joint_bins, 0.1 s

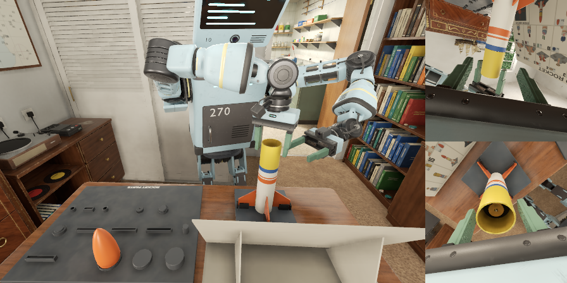R joints 128 9 -106 81 -63 83 114, 469 -1 247, 0 0 -100, -73 -68 0, 70. L joints -51 131 35 112 47 37 -142, 448 115 207, 18 -97 -17, 98 18 0, 76. Torso joints 500. Base. Camera 910 -275 521, -87 20 -45, 23 97 -2

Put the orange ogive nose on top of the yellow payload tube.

130 128 130 126 130 131 127 162 128 128 128 128 128 128 128 177 128 128 128 128
